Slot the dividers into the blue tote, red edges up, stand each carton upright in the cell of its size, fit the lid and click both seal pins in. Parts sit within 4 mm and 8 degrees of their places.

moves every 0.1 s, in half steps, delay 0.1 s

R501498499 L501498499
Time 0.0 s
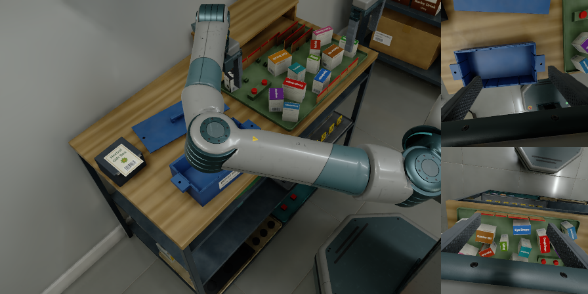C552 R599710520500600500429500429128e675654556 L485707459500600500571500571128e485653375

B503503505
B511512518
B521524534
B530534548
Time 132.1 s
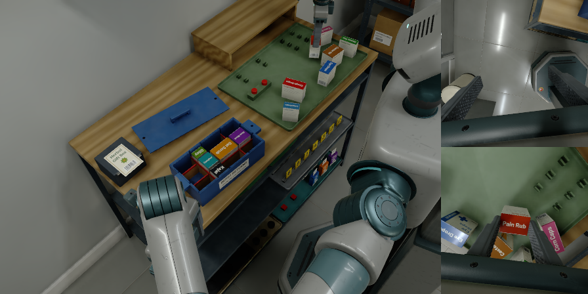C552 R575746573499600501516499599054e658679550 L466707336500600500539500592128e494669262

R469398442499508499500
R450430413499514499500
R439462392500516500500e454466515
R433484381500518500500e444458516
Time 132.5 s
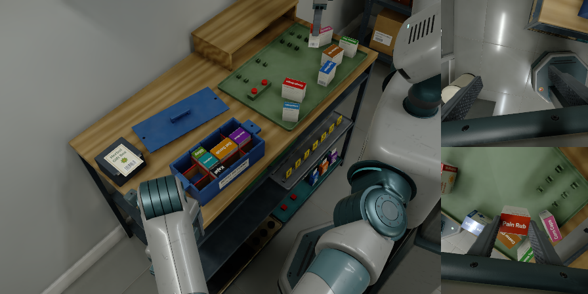C552 R570731564500600500521500598054e653675552 L466707336500600500539500592128e494669262

R432494377500520500500e434458518
R430496375500520500500e423456519
R429498374497520500500e413454518
R429500374497520500500e404450515
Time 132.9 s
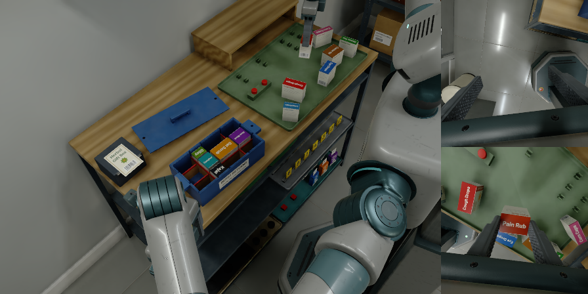C552 R559730544500600501531499595054e641668555 L466707336500600500539500592128e494669262

R430500375497520500500
R431500374499520501500
R431500374499520501500
R430498373499518501500e371448495
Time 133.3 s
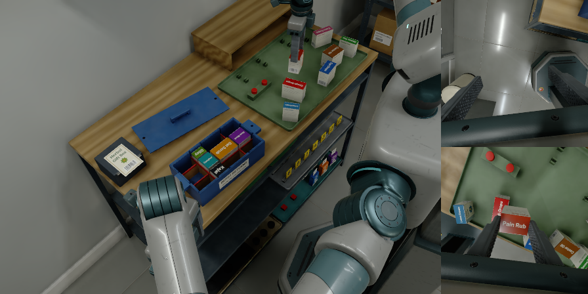C552 R547730524500600501542499591054e624660556 L466707336500600500539500592128e494669262

R429498374499518501500e362446487
R429498374499520501500e355450477
R430498375499520501500e354452469
R430500375499520501500e353456459
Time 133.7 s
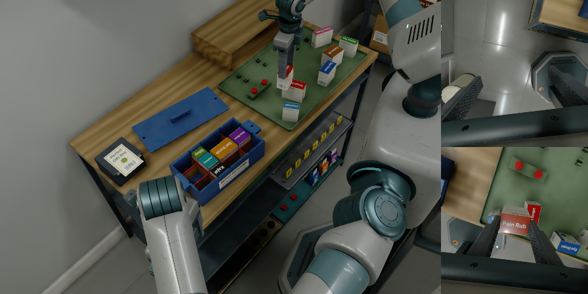C552 R536730504500600501551499586054e601651553 L465707336500600500539500592128e494669262

R430498375499520501500e352460451
R430498375499520501500e353464441
R430498375499518501500e357468433
R430500375499518501500e361472426
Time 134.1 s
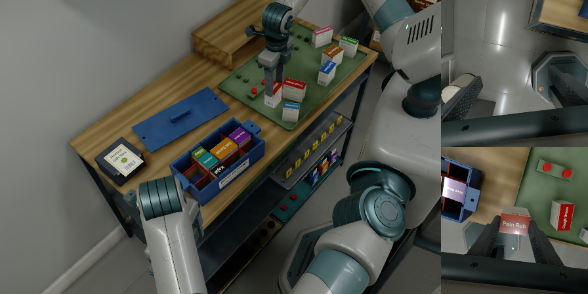C552 R524730484500600501560499580054e577645544 L465707336500600500539500592128e494669262

R432498377499520501500e367476417
R432500377499520501500e372480412
R433502381499520501500e382486410
R444510399499516501500e402496420
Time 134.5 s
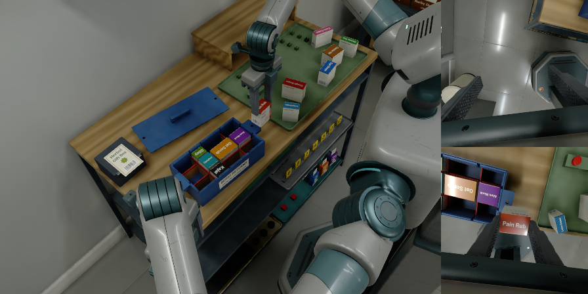C552 R513730464500600501569499573054e556640530 L465707336500600500539500592128e494669262

R459516421499512501500e424504438
R476518453e453508462
R489514476
R498508493
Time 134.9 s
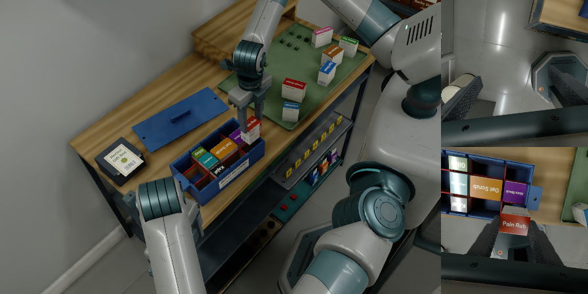C552 R506733452500600501573499568054e546641522 L465707336500600500539500592128e494669262

hold
hold
hold
hold
hold
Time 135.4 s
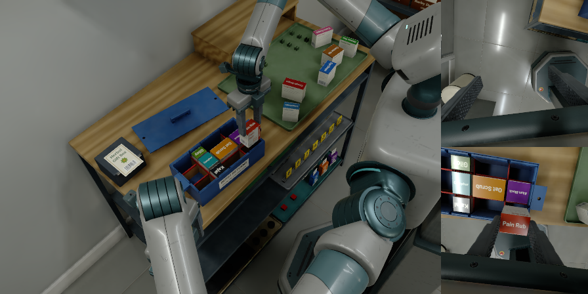C552 R505733451499600500573500568054e546641522 L465707336500600500539500592128e494669262

R504498504
hold
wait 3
R506508500
R506520500
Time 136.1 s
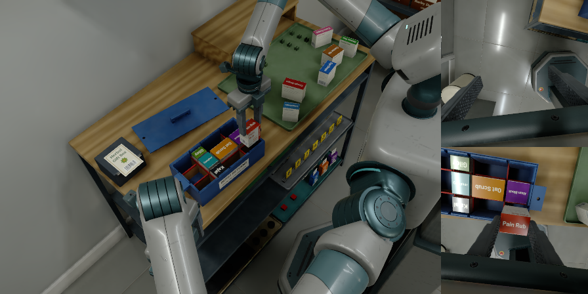C552 R506733452499600500573500568054e546641522 L465707336500600500539500592128e494669262

R506534500
R506544500
R503540500
R503534500
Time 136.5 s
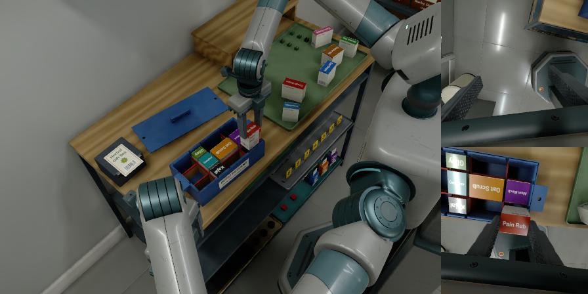C552 R506739452500600500573500568054e545645522 L465707336500600500539500592128e494669262

R503524500
R503524500
R503538500
R501554501
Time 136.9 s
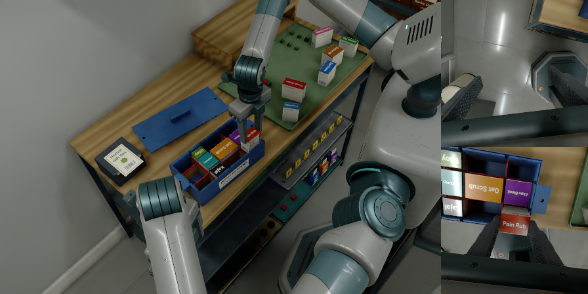C552 R506744451500600500573500568054e543648522 L465707336500600500539500592128e494669262

R503548500
R501528501
hold
hold
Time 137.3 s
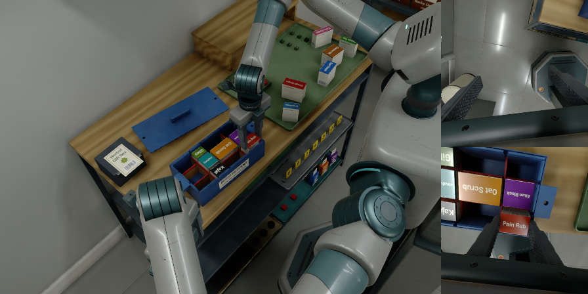C552 R506751451500600500573500568054e541652522 L465707336500600500539500592128e494669262

hold
hold
R503500500500500500508
hold
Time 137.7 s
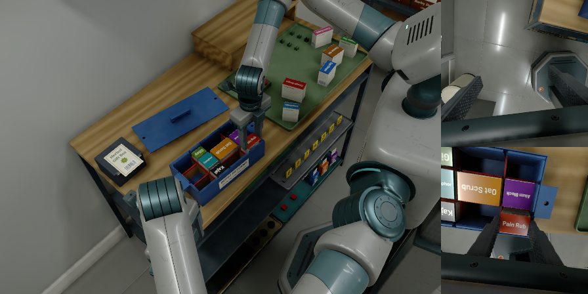C552 R506751451500600500573500568055e541652522 L465707336500600500539500592128e494669262

hold
hold
R506484505
R510458512500496500500
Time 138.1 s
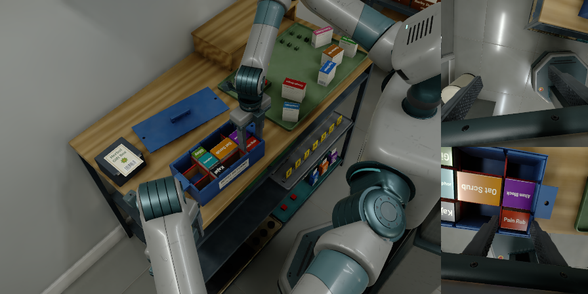C552 R506751451500600500573500568062e541652522 L465707336500600500539500592128e494669262

R528446534500486500503e545466531
R554454566500472500500e574474558
R577472596500462500500e604490582
R589488613500456500500e624504596
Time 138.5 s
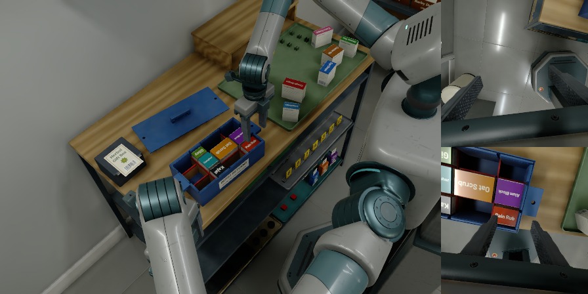C552 R513744460499600500565500576065e552648530 L465707336500600500539500592128e494669262

R594496619500454500500e635516595
R597498619499452499500e645520588
R598498618500452497500e653526582
R598498618501452499500e663526572
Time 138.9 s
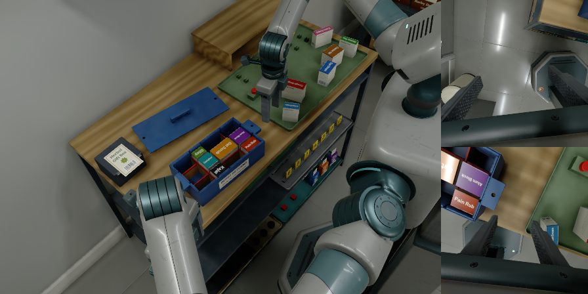C552 R527743479499600500543501590065e575650545 L465707336500600500539500592128e494669262

R597500619501452499500e671530563
R597500619500452500500e679538551
R597500619500450500500e680546538
R597500619500450500500e679550524
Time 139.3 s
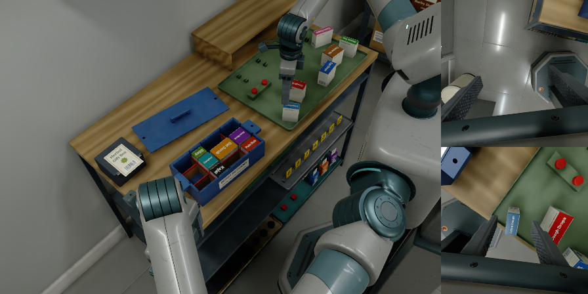C552 R542743499499600499517501599065e604656555 L466707336500600500539500592128e494670262

R597500619501450499500
R597500619501452499500
R595498618501452499500
R597498619501452499500
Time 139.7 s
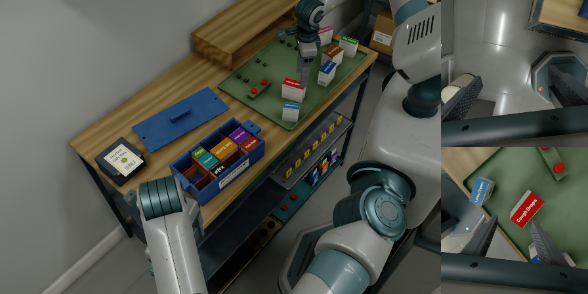C552 R557743518499600499490501599065e633666556 L466707336500600500539500592128e494669262

R595498621503452500500
R595500621503450500500
R595500621501450499500
R595498621501452499500
